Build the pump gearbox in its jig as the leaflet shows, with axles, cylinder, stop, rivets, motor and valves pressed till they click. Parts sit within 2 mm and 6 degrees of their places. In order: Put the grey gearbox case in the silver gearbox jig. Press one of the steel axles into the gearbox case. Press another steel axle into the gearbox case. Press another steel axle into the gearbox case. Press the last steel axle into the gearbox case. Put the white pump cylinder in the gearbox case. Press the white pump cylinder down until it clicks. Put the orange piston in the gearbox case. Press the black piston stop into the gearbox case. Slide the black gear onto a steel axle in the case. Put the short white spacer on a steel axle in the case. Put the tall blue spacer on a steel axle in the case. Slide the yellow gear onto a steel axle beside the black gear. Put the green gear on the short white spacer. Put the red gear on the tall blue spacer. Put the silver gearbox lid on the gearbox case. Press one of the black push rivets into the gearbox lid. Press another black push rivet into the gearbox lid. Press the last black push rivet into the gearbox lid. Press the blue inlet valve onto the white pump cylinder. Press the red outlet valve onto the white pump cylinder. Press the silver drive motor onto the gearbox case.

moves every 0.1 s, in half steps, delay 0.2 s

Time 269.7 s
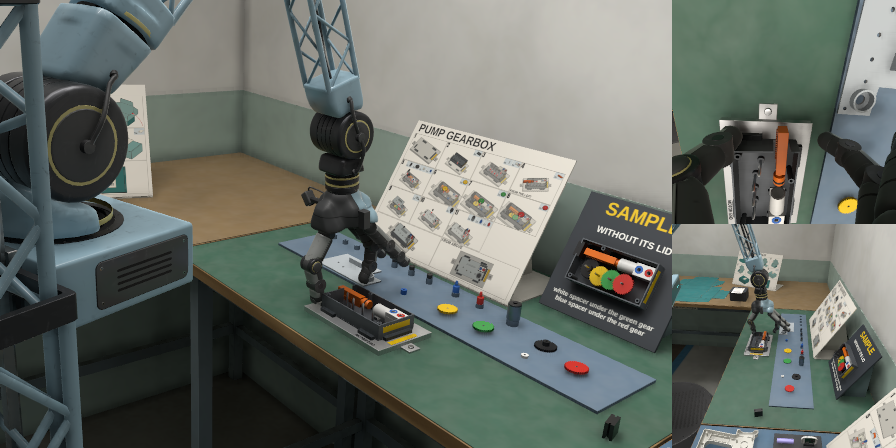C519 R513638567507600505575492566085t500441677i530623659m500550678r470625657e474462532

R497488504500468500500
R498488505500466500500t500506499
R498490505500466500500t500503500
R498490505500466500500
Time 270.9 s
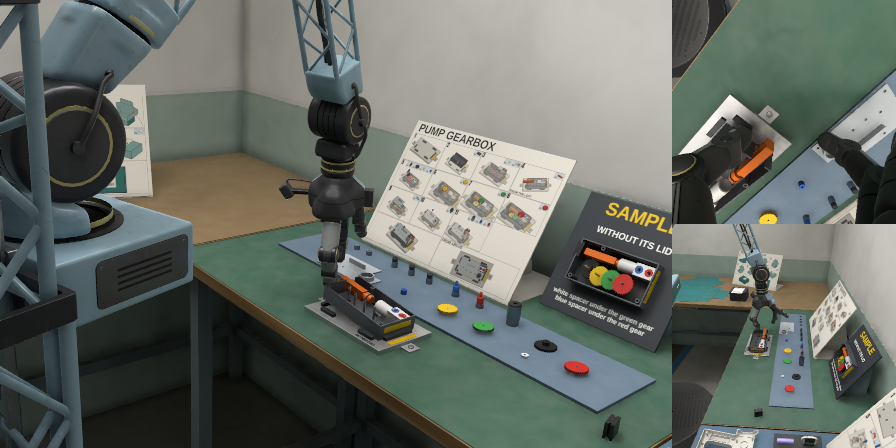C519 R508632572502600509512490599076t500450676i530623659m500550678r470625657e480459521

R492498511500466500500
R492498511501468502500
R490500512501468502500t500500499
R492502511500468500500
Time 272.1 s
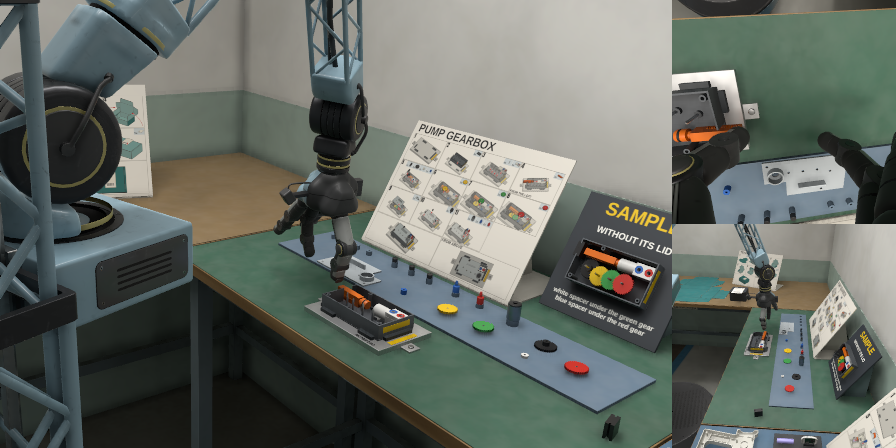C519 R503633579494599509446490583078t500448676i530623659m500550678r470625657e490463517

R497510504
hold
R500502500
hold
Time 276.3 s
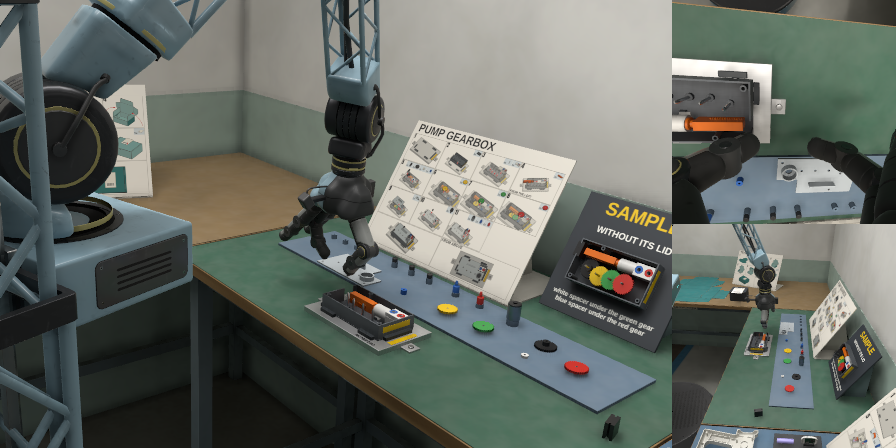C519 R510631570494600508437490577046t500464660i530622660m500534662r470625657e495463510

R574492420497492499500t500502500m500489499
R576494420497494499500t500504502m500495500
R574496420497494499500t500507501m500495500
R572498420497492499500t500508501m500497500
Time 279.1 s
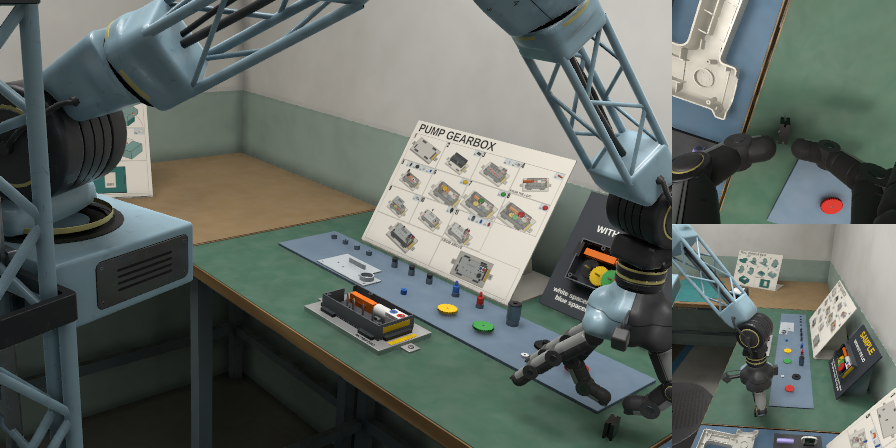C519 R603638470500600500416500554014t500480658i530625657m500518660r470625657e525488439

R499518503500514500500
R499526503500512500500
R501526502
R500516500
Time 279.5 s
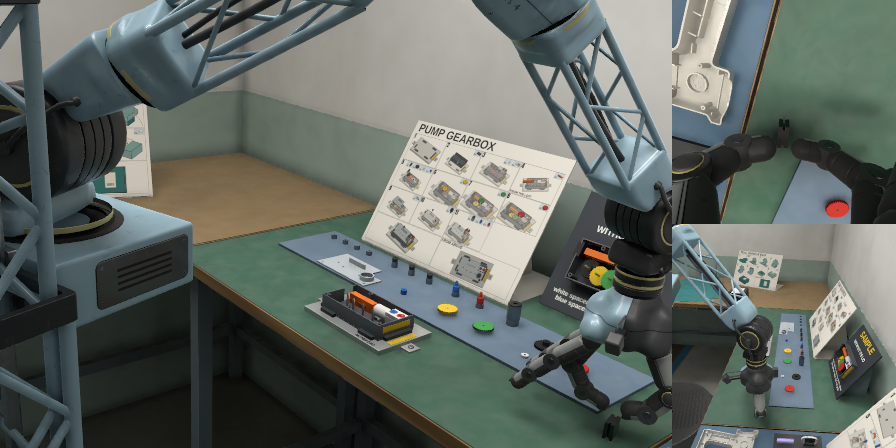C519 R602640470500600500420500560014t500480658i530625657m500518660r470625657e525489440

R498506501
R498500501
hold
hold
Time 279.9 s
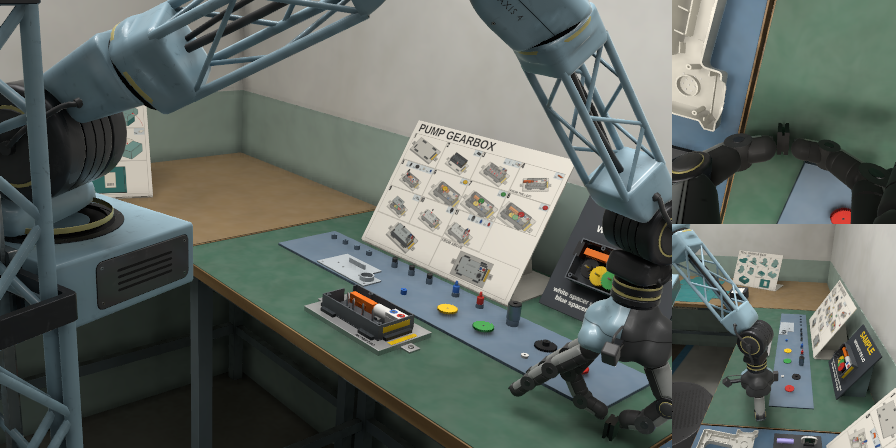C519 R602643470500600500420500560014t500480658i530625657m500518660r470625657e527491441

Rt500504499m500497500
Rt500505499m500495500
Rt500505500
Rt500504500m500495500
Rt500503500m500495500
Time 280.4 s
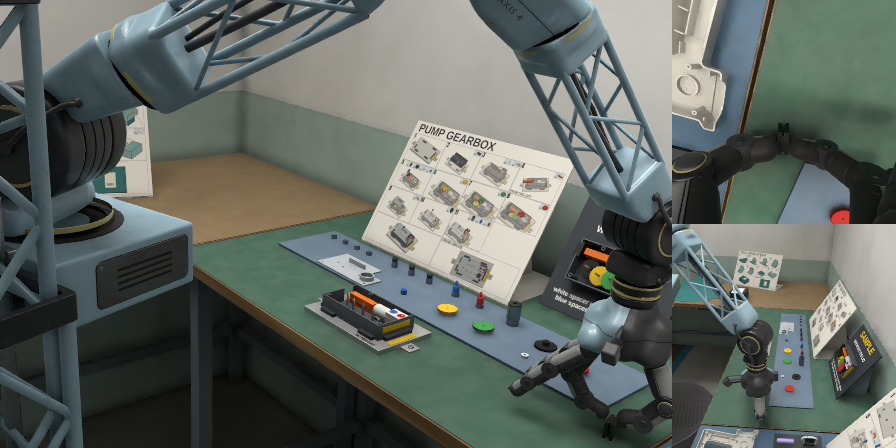C519 R602643470500600500420500560007t500484658i530625657m500514660r470625657e527491441

Rt500500499m500498499
Rt500504496i500495505m500492495r500496503
Rt500507495i500493506m500487492r500493506
Rt500509494i500493506m500486491r500493506
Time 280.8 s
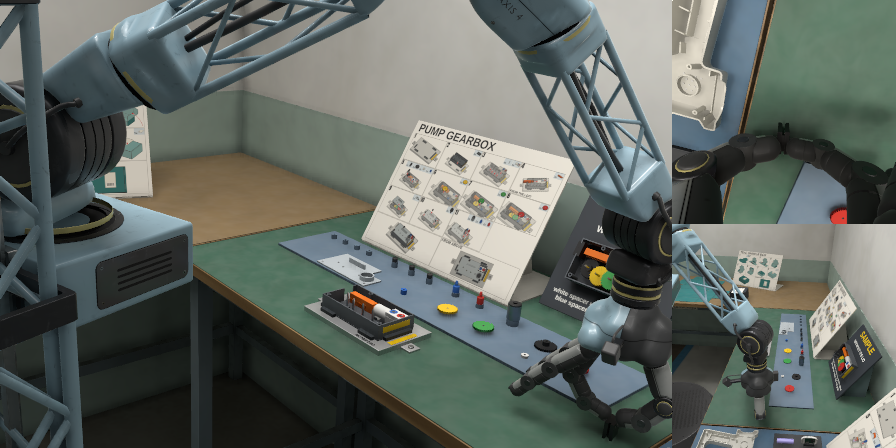C519 R602643470500600500420500560005t500484658i530625657m500512660r470624657e527491441

Rt500510494i500492506m500485491r500492506
R500498500i500492506r500492506
R500492500i500492506r500492506
R493478508500502500500i500492505r500492505
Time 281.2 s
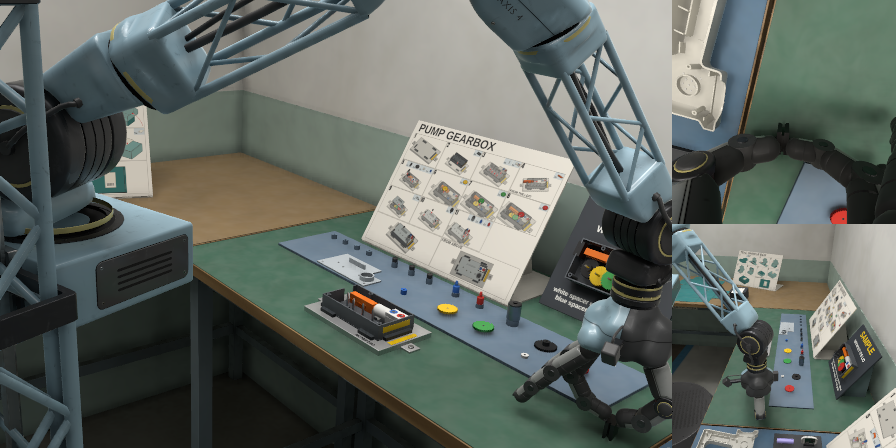C519 R602643470500600500420500560005t500484658i530616664m500512660r470615665e527491441

R478462522i500492505m500485492r500492505
R461456542500504500500i500492505r500493504
R444460562500506500500i500492504r500493504
R432470574498506501500
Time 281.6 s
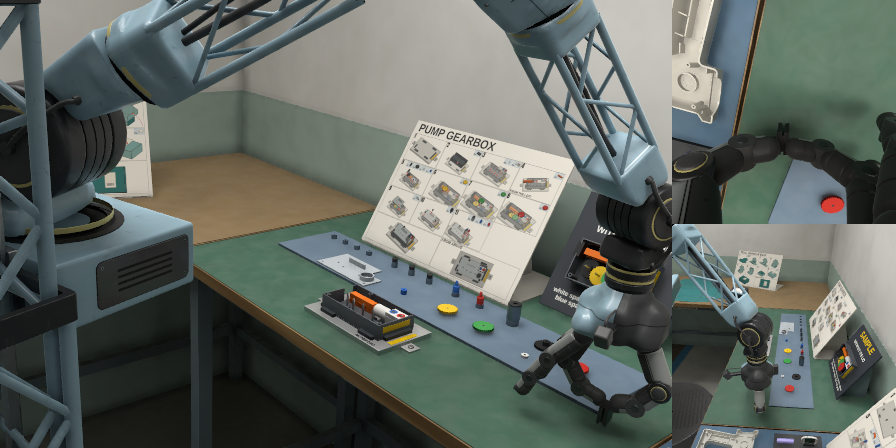C519 R599638473500600500421500561005t500484658i530606671m500512660r470606671e524487442

R428476579500506500500i500496502r500495502
R426482580501506502500i500495502r500496502
R426484580501506502500
R424488580501506502500r500496502
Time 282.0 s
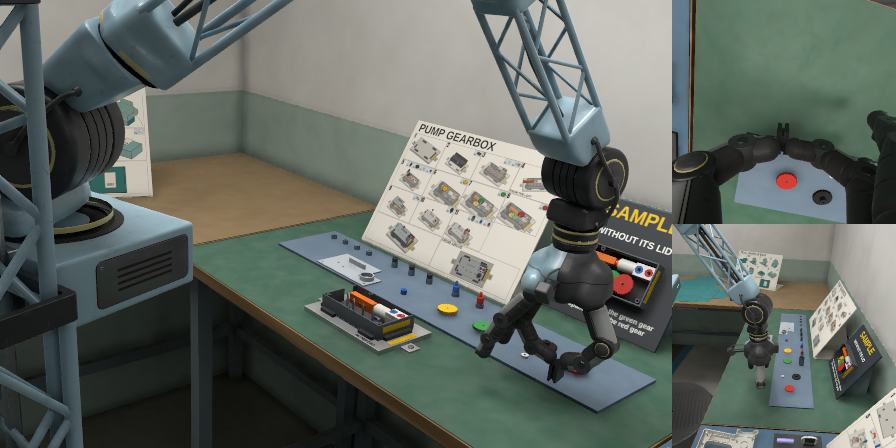C519 R585632489501600500424501565005t500484658i530599675m500512660r470599675e518475452

R424490580501506502500
R426492580501506502500
R426494580501506502500
R426494580500504500500
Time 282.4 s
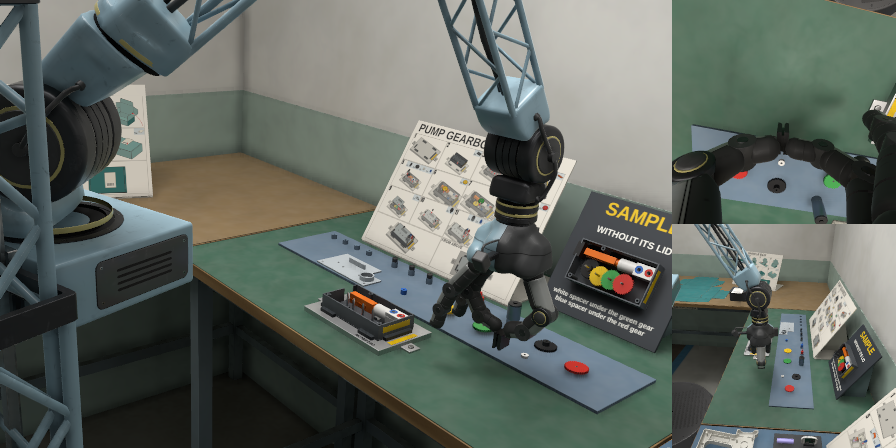C519 R568629507501600500427500569005t500484658i530595676m500512660r470595676e512468464

R424494580500506500500
R425496582501506502500
R426498580501506502500
R426500580501506502500e478490554
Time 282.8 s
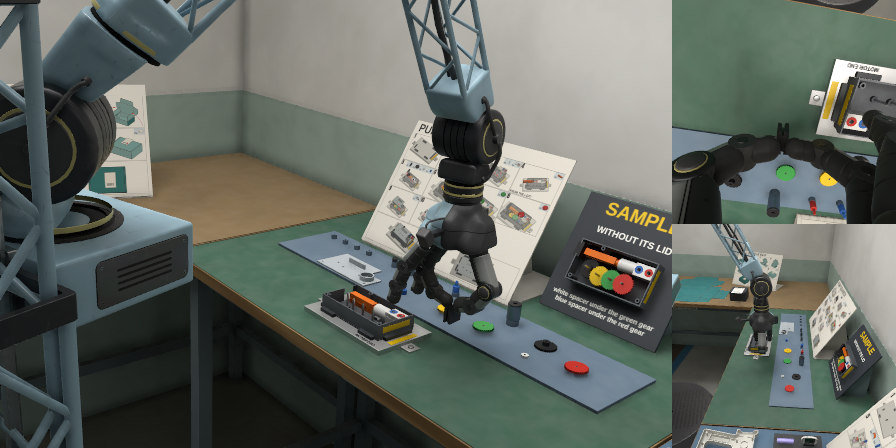C519 R552628524501600500430501572005t500484658i530595676m500512660r470595677e506462478

R424500580501506502500e476492555
R426502580501506502500e472494561
R426504580500504500500e470496562
R424506580500504500500
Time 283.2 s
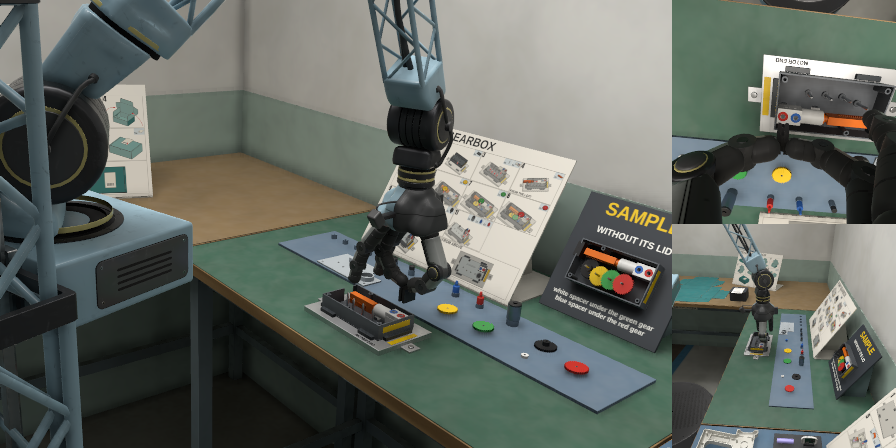C519 R536628541500600500434500575005t500484658i530595676m500512660r470595677e500460491

R426508580501506502500
R436510570501506502500
R452514551
R470514530
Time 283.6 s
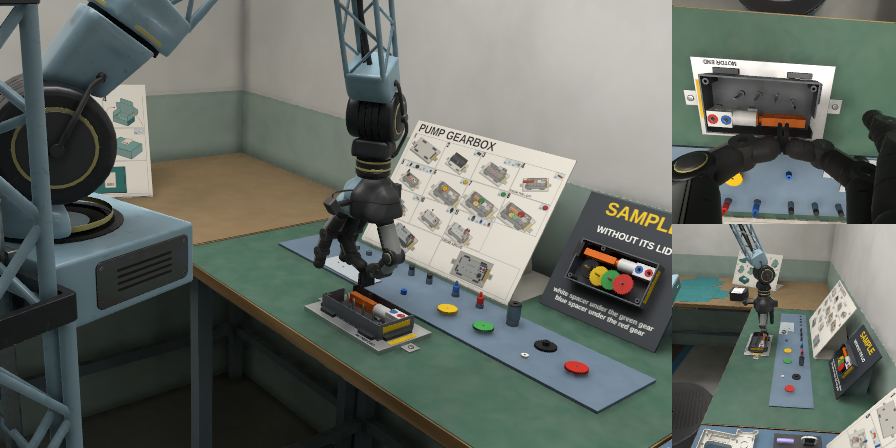C519 R520629558500600500437500578005t500484658i530595676m500512660r470595677e494460505

R487508513
hold
hold
hold
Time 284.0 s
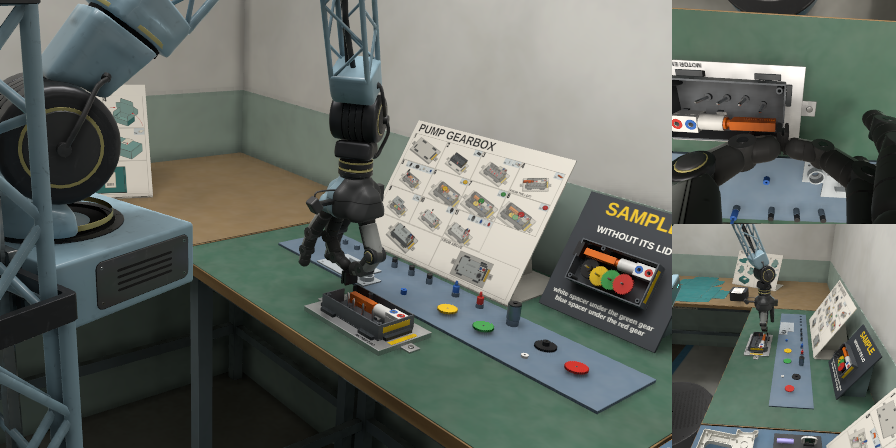C519 R515632564500600500438500578005t500484658i530595676m500512660r470595677e491461512

R500502500
R500504500499502498500
R500508500498502496500
R500508500
R500506500
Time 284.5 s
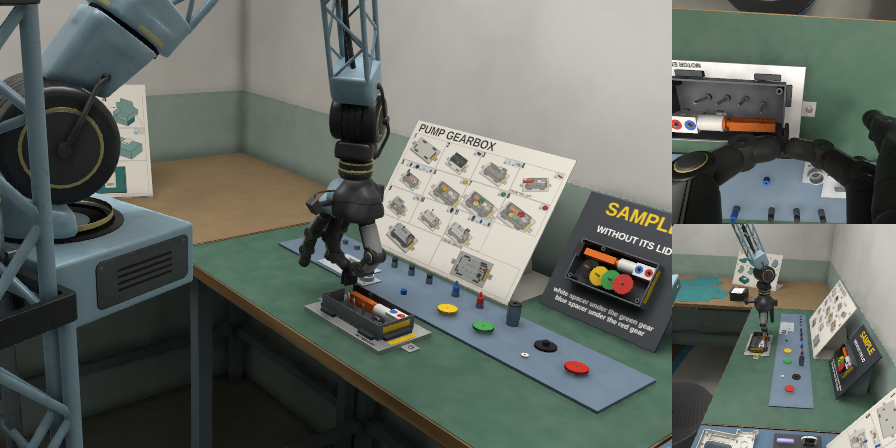C519 R515632564500600500438500579005t500484658i530595676m500512660r470595677e491461513

R500504500
R500504500
R500504500
R500504500
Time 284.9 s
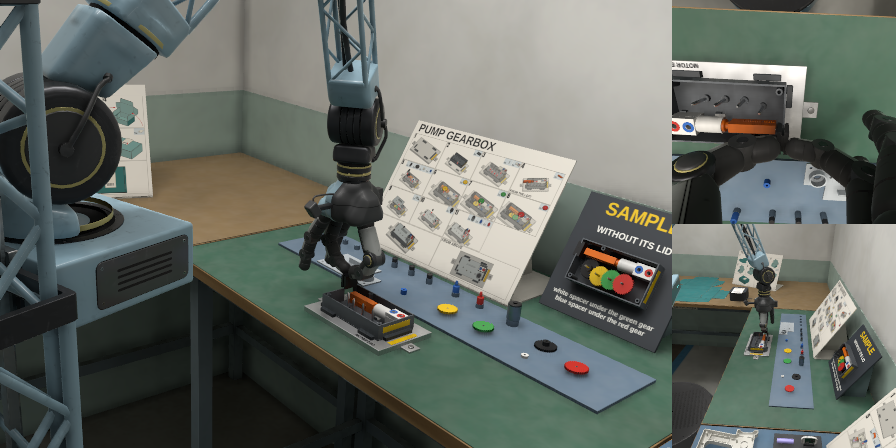C519 R515634564501600499438501579005t500484658i530595676m500512660r470595677e491462515

R500504500
R499506498
R499508498
R500508500
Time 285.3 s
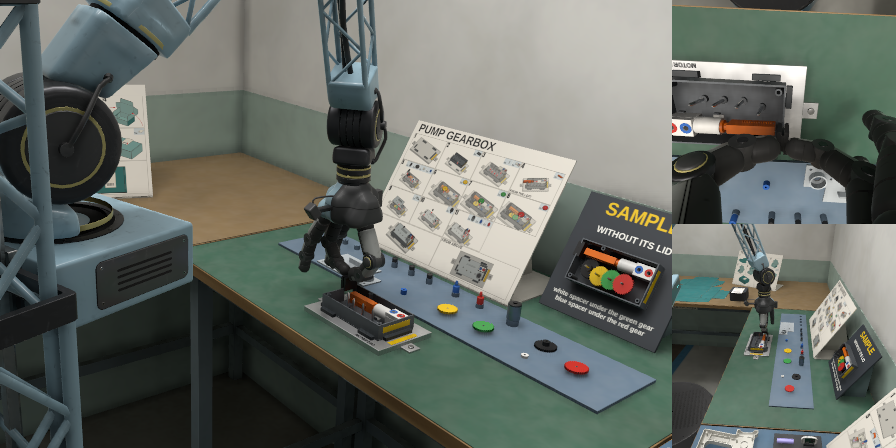C519 R515635564501600499438501579005t500484658i530595676m500512660r470595677e491463515

R500508500
R500508500
R500508500
R500508500
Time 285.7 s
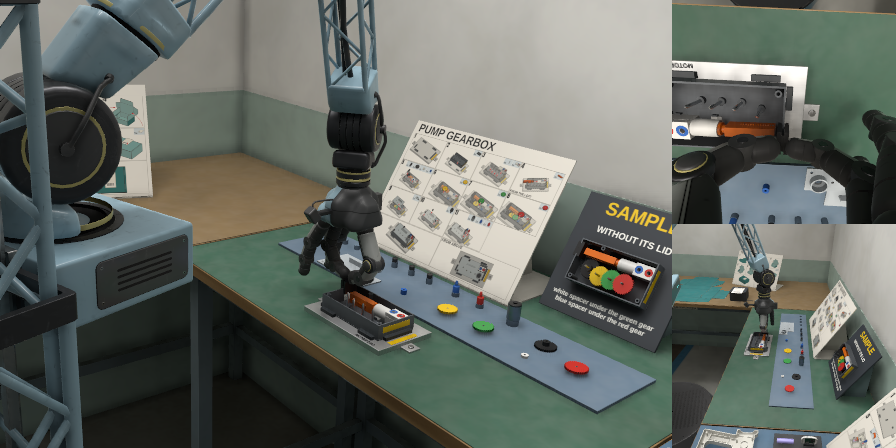C519 R515636564501600499438501579005t500484658i530595676m500512660r470595677e492464516

R500508500
R500508500
hold
hold
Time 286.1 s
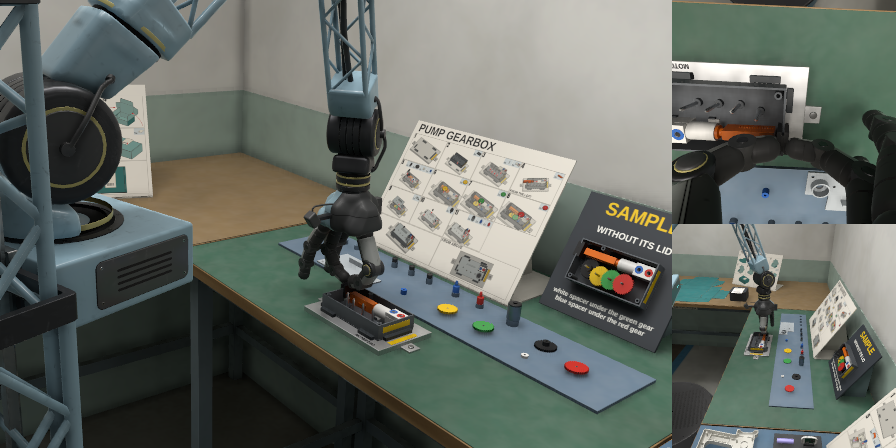C519 R515638564501600499438501579005t500484658i530595676m500512660r470595677e492465517

hold
R500504500t500514491m500480487r500500499
R500508500t500515490m500478486
R500510500t500516490
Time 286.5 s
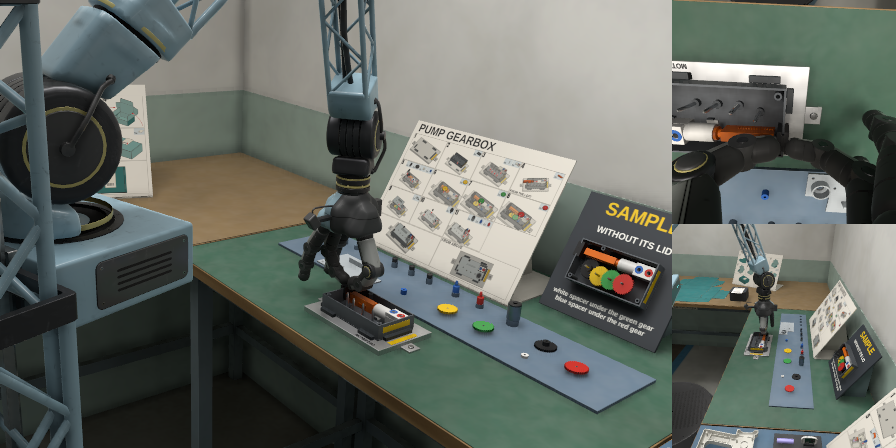C519 R515639564501600499438501579005t500484658i530595676m500512660r470594677e493465518

R500510500
R500512500
R500516500
hold
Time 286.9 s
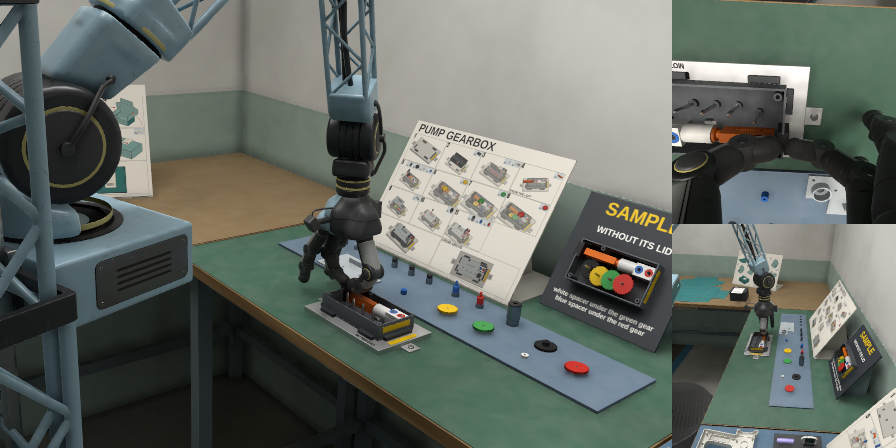C519 R515640564502600499438501579005t500484658i530595676m500512660r470595676e493466519

Rm500476485r500500501
hold
hold
R500508500t500508496m500487494r500499500
R500504500t500501500m500499500r500500499
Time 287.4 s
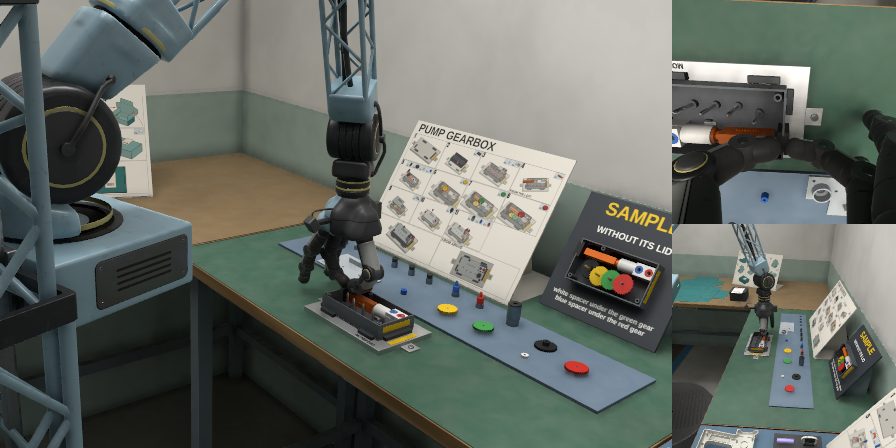C519 R515640564502600499438502579005t500484658i530595676m500512660r470595676e493466519

R500502500t500499500m500501500
R499498498
R500496500t500498500m500502500
R500494500t500497500i500507497m500504500r500507497
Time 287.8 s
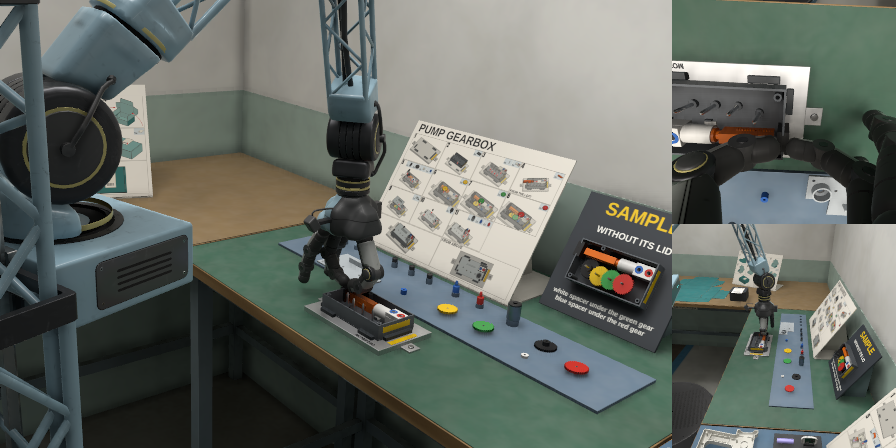C519 R515640564501600499438501579006t500483658i530595676m500512660r470595676e493466519

R500490500i500518490m500504500r500518490
R502484499498498501500i500520488r500518490
R516480492498494501500i500518488m500502500r500516490
R537480484500486500500i500513490r500511492
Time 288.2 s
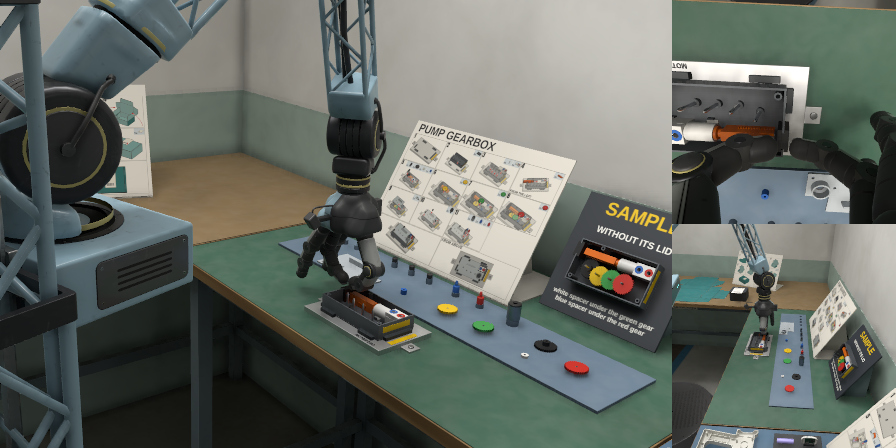C519 R515638564501600499438502579012t500481658i530606671m500516660r470606670e492465518

R560484472500478500500i500509493r500510493
R575488467500470500500i500506495r500508494
R585492464500466500500
R587494463500466500500
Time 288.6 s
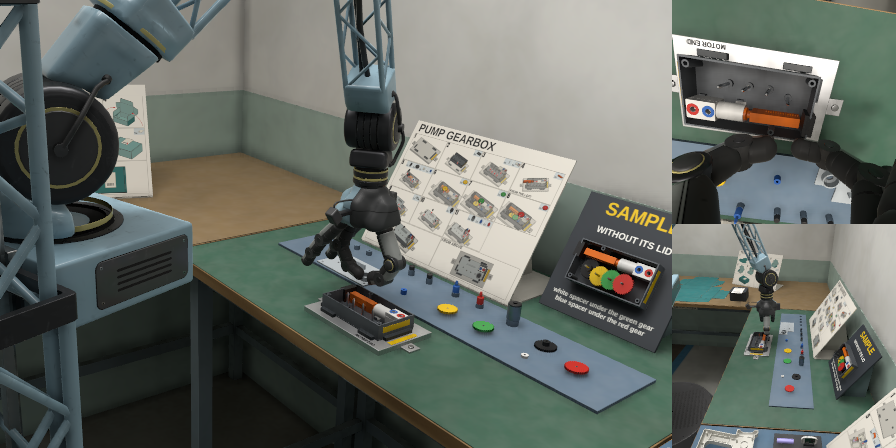C519 R524634560501600499428502570013t500481658i530622659m500517660r470622660e496464511

R586494462500466500500i500501499
R586496462500466500500
R586498462500466500500
R586502462500466500500
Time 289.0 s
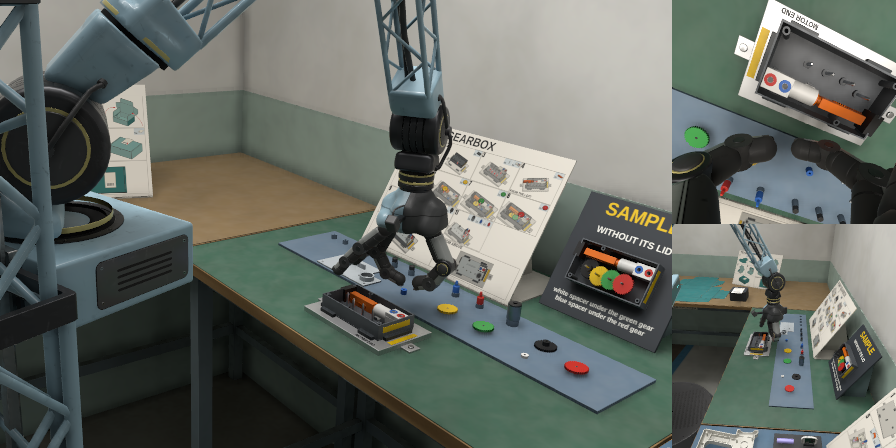C519 R543633552501600499413501549014t500480658i530624657m500517660r470624657e506468497

R585502464500466500500
R587502463500466500500
R586504462500466500500
R584506462500466500500
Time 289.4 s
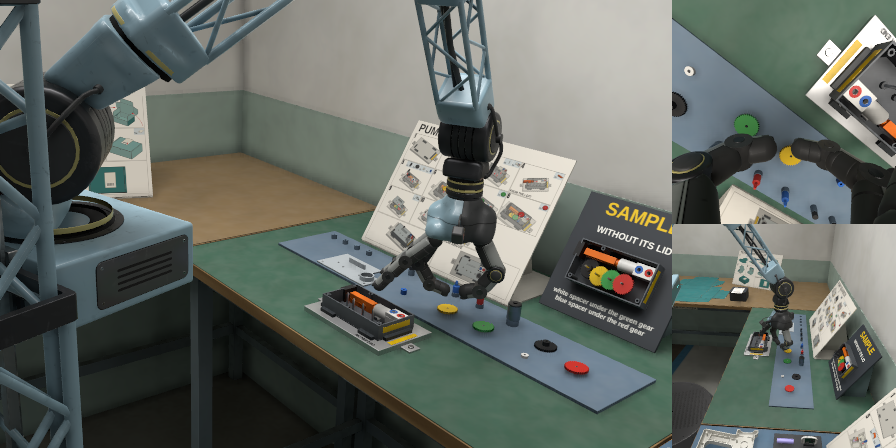C519 R561633544500600500403501524014t500480658i530624657m500517660r470624657e516474484

R585508464500466500500
R585508464502466499500
R582512463501466497500
R574516465499470498500
